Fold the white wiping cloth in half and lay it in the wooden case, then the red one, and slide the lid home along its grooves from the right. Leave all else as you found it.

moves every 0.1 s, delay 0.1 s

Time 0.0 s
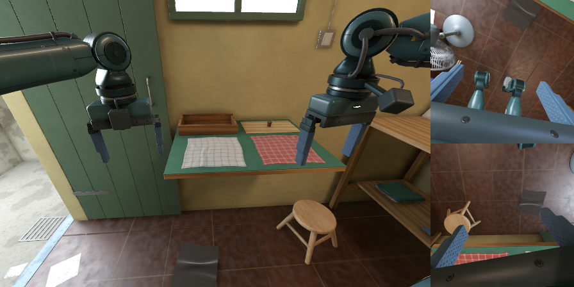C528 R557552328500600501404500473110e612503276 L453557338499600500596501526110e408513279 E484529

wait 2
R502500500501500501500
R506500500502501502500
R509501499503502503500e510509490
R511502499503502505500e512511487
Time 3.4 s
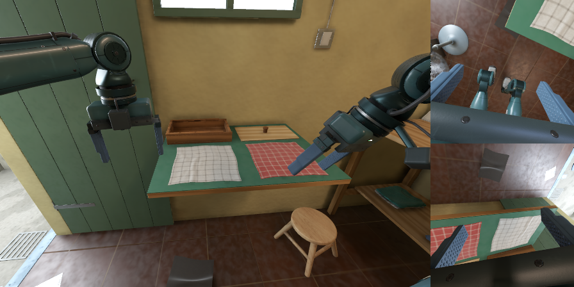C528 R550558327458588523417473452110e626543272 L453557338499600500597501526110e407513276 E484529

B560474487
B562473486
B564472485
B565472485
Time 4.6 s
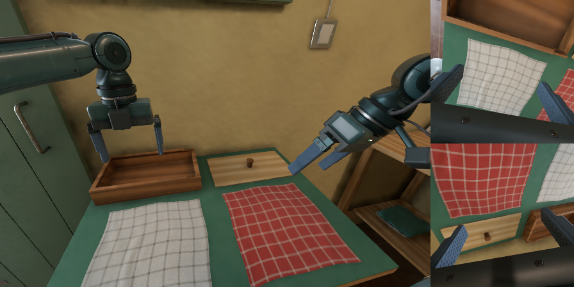C528 R550558327458588523417473452110e626543272 L453557338499600500597501526110e407513276 E484529

B528488494
B521491496
B513494497
hold
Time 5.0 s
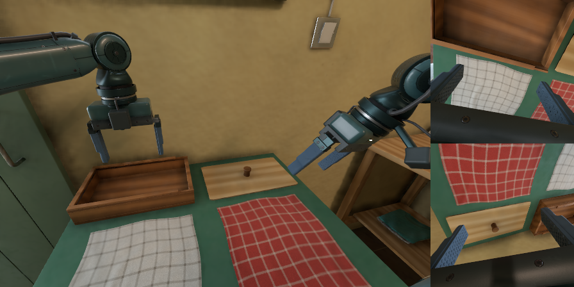C528 R550558327458588523417473452110e626543273 L453557338499600500597501526110e408513278 E484529

hold
hold
hold
hold
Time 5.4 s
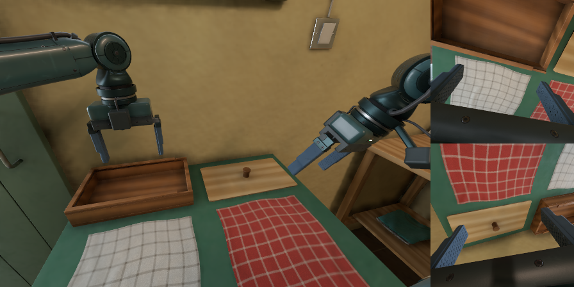C528 R550558327458588523417473452110e626543274 L453557338499600500597501526110e408513279 E484529

hold
E502503
E515519
E532541
E544556
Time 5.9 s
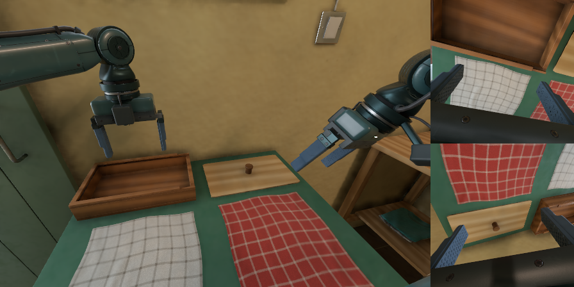C531 R553557326459588524415473454110e628543271 L456556340499600500597501523110e409512282 E486531

E539550
hold
hold
hold
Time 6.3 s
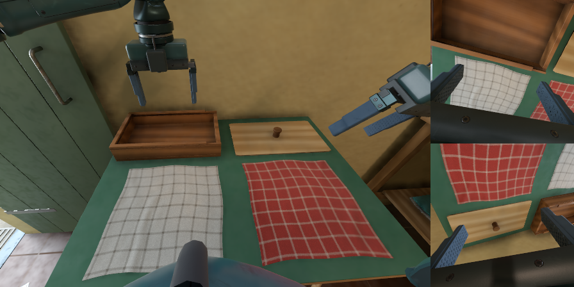C542 R566553319463588530409473467110e633539253 L473552347499600500600501509110e418508296 E494542

hold
hold
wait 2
R492504498498507500495 L496503494500494500495
R483507497495515500490 L493506488500488500490
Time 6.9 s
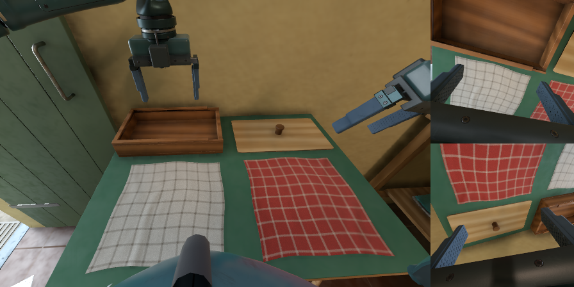C542 R567553318463588531409473469110e633538252 L474552347499600500600501509110e419508297 E495542

R478507497494518500500 L491508486500486500500
R479506497495517500495 L491507486500486500495
R479507496495517500500 L491507485500486500500
R479507496495517500495 L491507485499486500495
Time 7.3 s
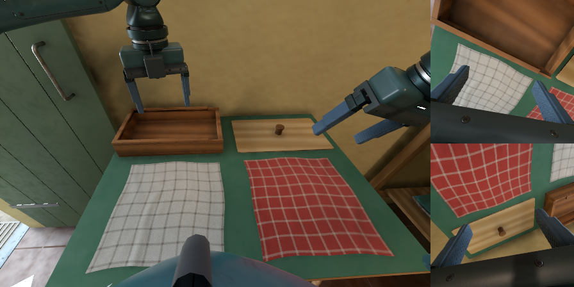C542 R558556316471590532404471495095e628550268 L470555341499600500596501529095e412508295 E495542

R479507496495517500500e485501529 L491507486499486500500
R479506496495518500495e487494526 L491507486500486500495
R479506496494518500500e486492526 L491507486500486500500
R478507496494517501495e484491525 L491507486500486499495
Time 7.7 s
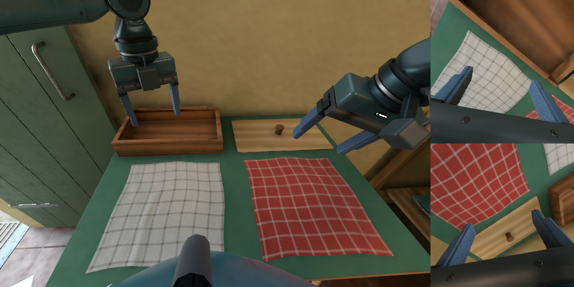C542 R549559315479593531407472522085e621550281 L466559334499600500587501549085e406508291 E495542

R478507496495517501500e484489523 L492507486500486499500
R479507495495517500495e482488523 L491508486499486500495
R479507495494517500500e481486522 L491507486499486500500
R478507495494517501495e482486520 L491507486500486500495
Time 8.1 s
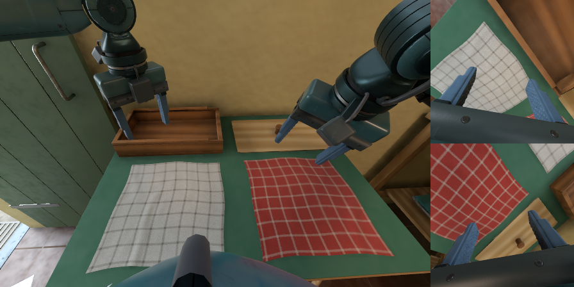C542 R539563313487595528416474547075e614546292 L462562328500600500575500566075e400509288 E495542

R478506495495517501500e481486519 L491507486500486500500
R478506495495517501495e479487519 L491507486500486500495
R478507495495517501500e479485516 L492507486500486500500
R479508494495517500495e479484515 L492508485499486500495e490500489
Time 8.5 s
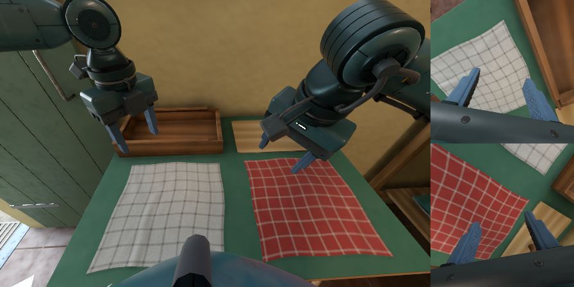C542 R530566311492597522431478569065e605540300 L458565322500600500560500580065e395509283 E495542

R479507495494518500500e480482513 L491507485499486500500
R478506495494517501495e479481511 L491506486500486500495
R477506494495517501500e479484511 L491508486500486500500
R478506494495517501495e477486510 L491507486500486500495
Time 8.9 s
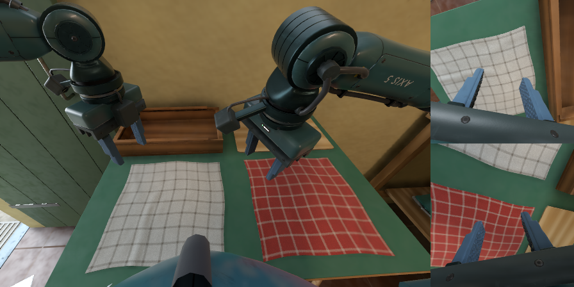C542 R521568308497599515452485586055e596532306 L454568316500600500541500591055e390508279 E495542

R478507494495517501500e476491510 L491507486500486500500
R478507495495517501495e477494509 L492507486500486500495
R478507495494517501500e476499509 L492507486499486500500
R478506494494517500495 L491507486499486500495
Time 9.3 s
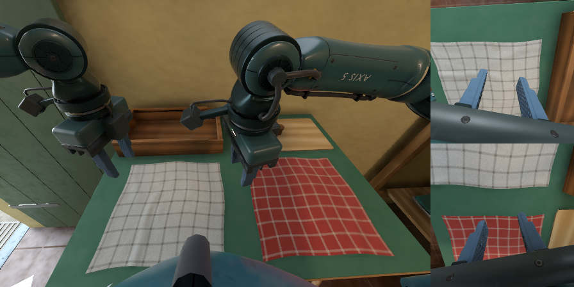C542 R511571306500600508476492597045e586527311 L451571310500600500521500598045e386509274 E495542

R477506494495517500500 L491508486500486500500
R479507494495516501500 L492507487500487500500
R487504497497510501500 L495504492500492500500
R496501499 L498501497
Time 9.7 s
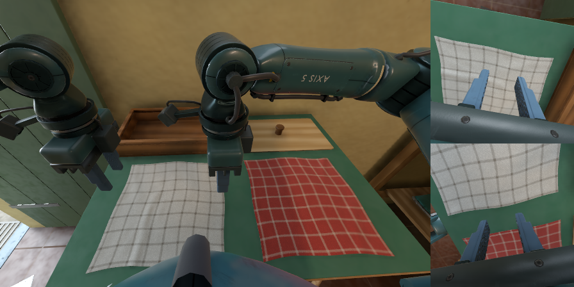C542 R502574304500600500500500600040e576528314 L447574304500600500501500600040e381511269 E495542

hold
hold
R499519500500498500500 L499519497500498500500
R498538500500497500500 L498538493500497500500
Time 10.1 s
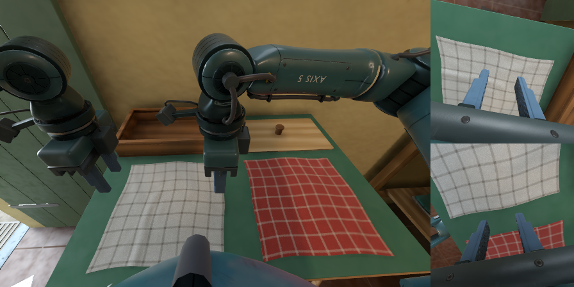C542 R502575304500600500500500600040e575529314 L447575304500600501500499600040e381511269 E495542

R498545499500497500500 L498545492499497500500
R499541499500497500500 L499541493500497500500
R499531499 L499531495e502509506
R499520500 L499521498500499500500
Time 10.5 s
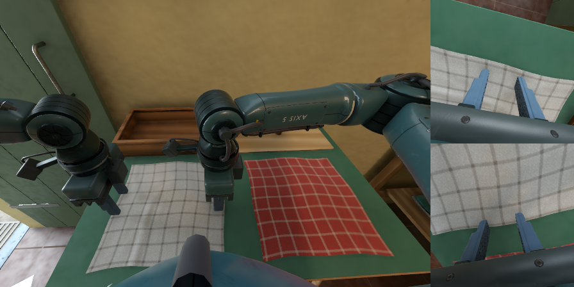C542 R501593303500600500496500600040e575538315 L446593301500600500496500600040e379518271 E495542

R500510500 L500510500
hold
hold
L500505500
R500503500500500500490 L500503500500500500490
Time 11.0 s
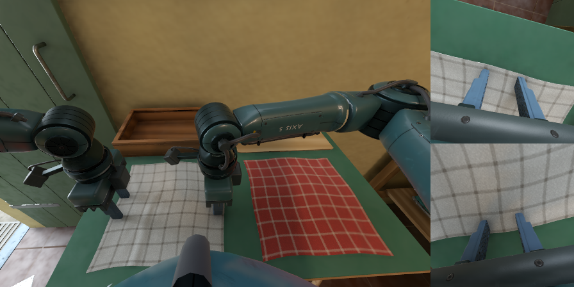C542 R501596304500600500496500600040e575541316 L446595301500600500495500600040e380519272 E495542

R500503500500500500490 L500503500500500500490
R500503501500500500490 L500503500499500499490
R500503501500500500490 L500503500499500499490
R500503501500500500490 L500503500500500500490
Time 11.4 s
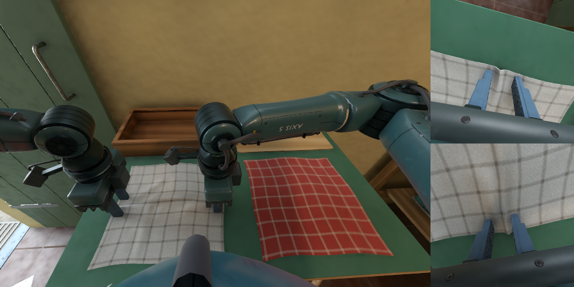C542 R501596303500600500495500600023e574541316 L446595301500600500495500600026e380519272 E495542

R501503501500500500490 L500503499500500500490
R501503501500500500491 L500503500499500500490
R500503501500500500493 L499503500499500500493
R500503500500500500495 L499503500500500500494
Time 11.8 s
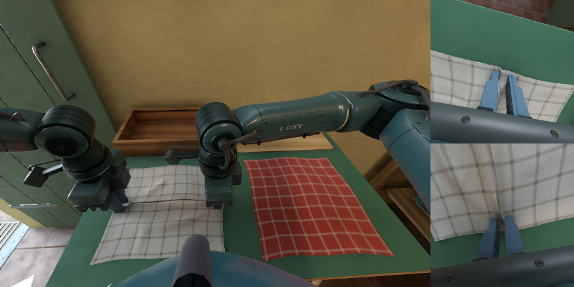C542 R501596303500600500495500600006e575541316 L446595301500600500495500600009e380519272 E495542

hold
hold
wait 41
R501492500 L500492500
R501479500 L500479501
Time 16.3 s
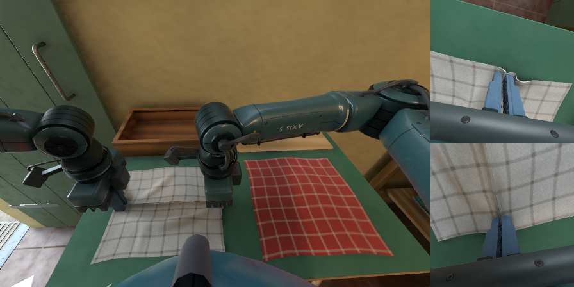C542 R501596303500600500495500600003e575541316 L446595301500600501495499600005e380519272 E495542

R500464502 L500464502500500499495
R500456503 L500456503
R500454505 L499453506e503481491
R500455509501500500500 L499454510
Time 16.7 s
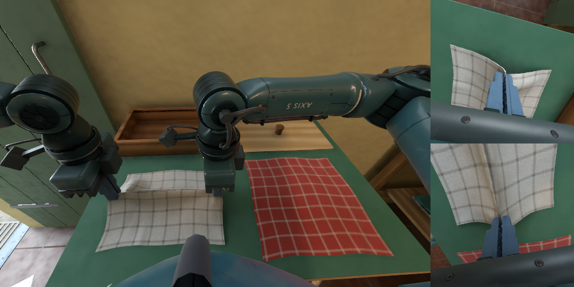C542 R501583304500600500495500600003e575534315 L446582301501600500495500600002e379515268 E495542

R498459518503500500500 L498459519503500501500
R495466529505500500500e496472495 L495467530506501501500
R493478539508500500500e496471494 L493478540508501501500
R492488545510501500500 L492488547510500500500
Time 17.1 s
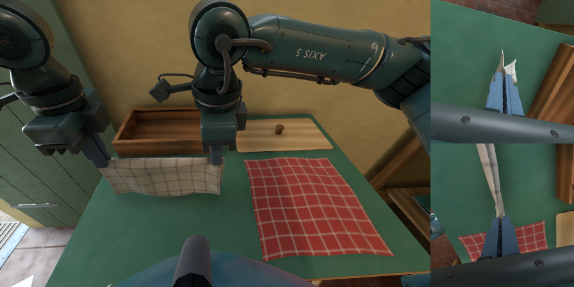C542 R500565312499600504496496600003e574523314 L445564309500600504496496600002e381508267 E495542

R492493548510501500500 L492493550511500500500
R492495545509501501500 L491495547510501501500e507499510
R495498528507500501500 L494497529507501501500
R499500510 L498500510
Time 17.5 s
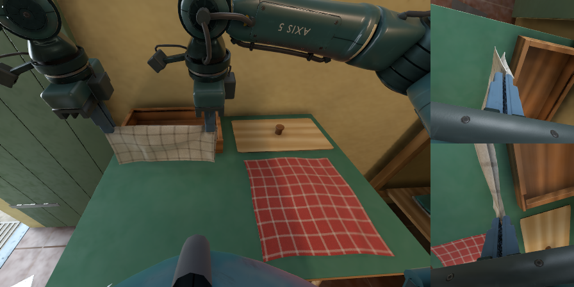C542 R497561331499598518497482598003e570518313 L442560329500598518497482598002e384508271 E495542

R500501502 L500501501
hold
hold
hold
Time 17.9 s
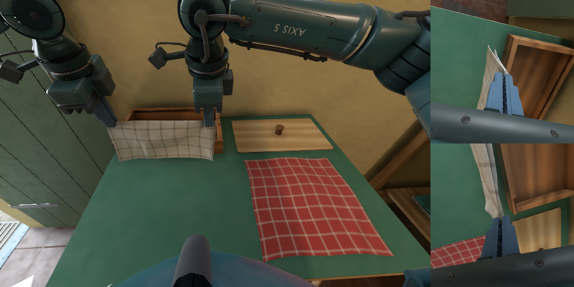C542 R496561334499598521496479598003e570518313 L441560332499598521497479598002e385508272 E495542

R500501499
L500501499
hold
hold
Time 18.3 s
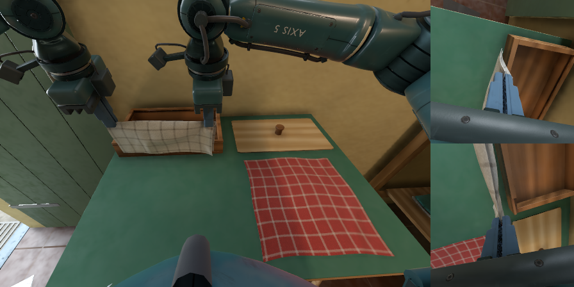C542 R496561334499598521496479598003e570518313 L441560332499598521497479598002e385508272 E495542

hold
hold
hold
hold
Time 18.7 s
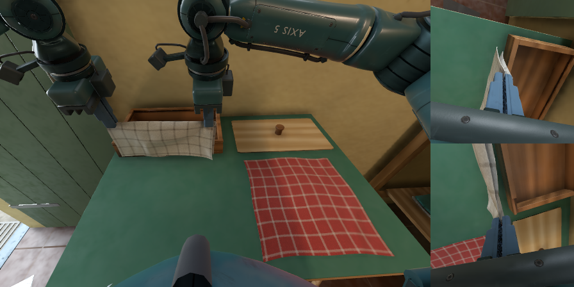C542 R496561334499598521496479598003e570518313 L441560332499598521497479598002e385508272 E495542

hold
hold
hold
hold
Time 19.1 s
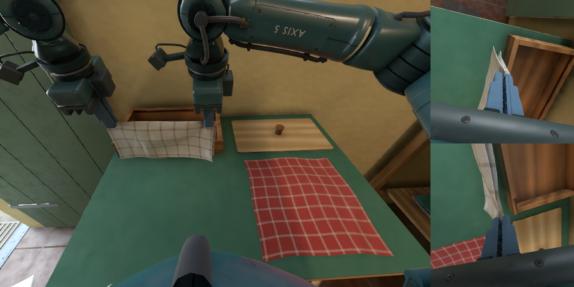C542 R496561334499598521496479598003e570518313 L441560332499598521497479598002e385508272 E495542

hold
hold
hold
hold
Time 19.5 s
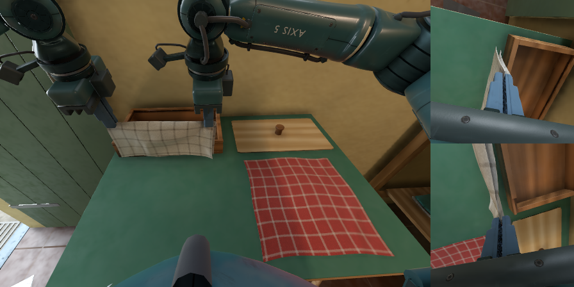C542 R496561334499598521496479598003e570518313 L441560332499598521497479598002e385508272 E495542

hold
hold
hold
hold
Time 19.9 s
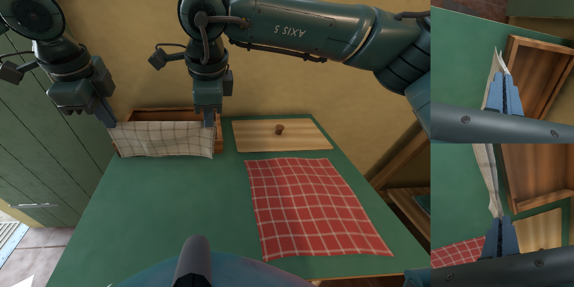C542 R496561334499598521496479598003e570518313 L442560332499598521497479598002e385508272 E495542

hold
hold
hold
R500501502 L499501503
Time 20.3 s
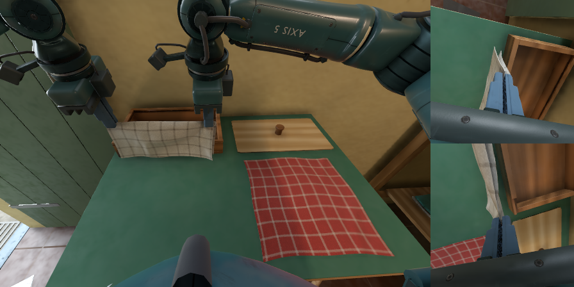C542 R496561334499598521496479598003e570518313 L442560332499598521497479598002e385508272 E495542

R499506516502500500500 L498506515502499500500
R497511531504499500500 L497511529504499501500
R497514538505499500500 L497514536506499501500
R497514539505499500500 L497514537506498500500
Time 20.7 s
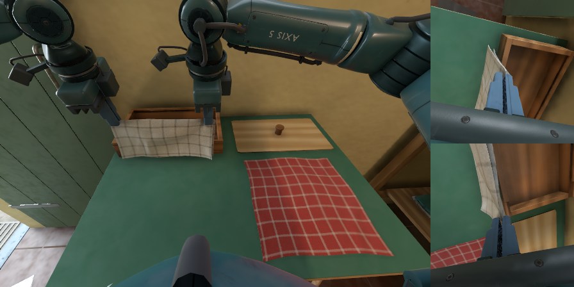C542 R496563341499597524496476597003e569520314 L441562338499597523496477597002e386509274 E495542

R496514538505499501500 L496513536506498500500e510505514
R496515538505499501500 L496514536506499501500e511504514
R497516535505499500500 L497515533505499501500e511507515
R497518532504499500500 L497518530504499500500e510509514
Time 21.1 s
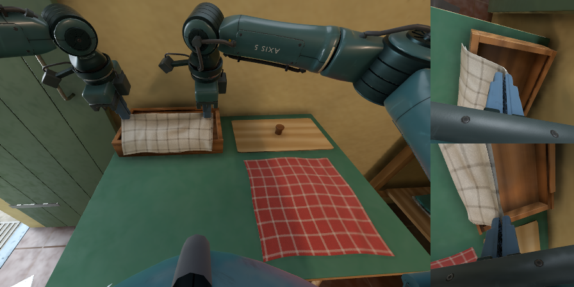C542 R495569357498595530495470595003e566524315 L440568354498595530494470595002e391511281 E495542

R497520527 L497521525503500500500
R497522522 L498522521
R498523518 L498522518
R498524516501500501500 L498523517
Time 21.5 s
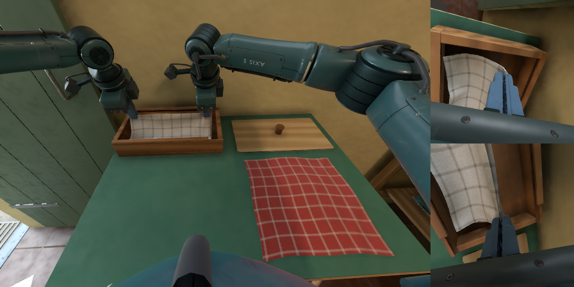C542 R494578369498594533494467594003e561529317 L439577365498594533494466594002e395516287 E495542

R499523516 L498523516
R499522515 L499521515
R499518512 L499517512
R499512509501500500522 L499512509501500500523
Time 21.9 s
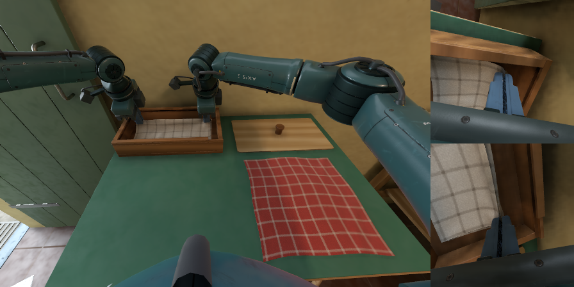C542 R493588376498594534494466594003e558534317 L439587372498594534494466594002e398522292 E495542

R500506504 L500506505
R500502501500500500500
hold
hold
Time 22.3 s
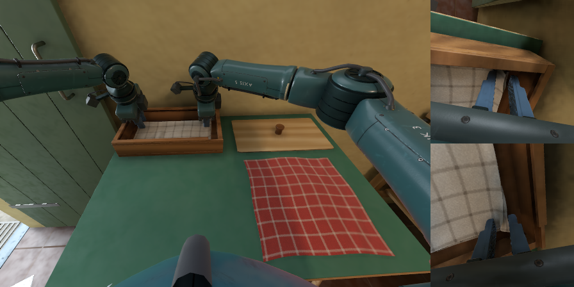C542 R493591378498594534494466594024e557536318 L438590374498594534494466594024e399524293 E495542

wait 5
R499499500 L500499500
hold
hold
hold
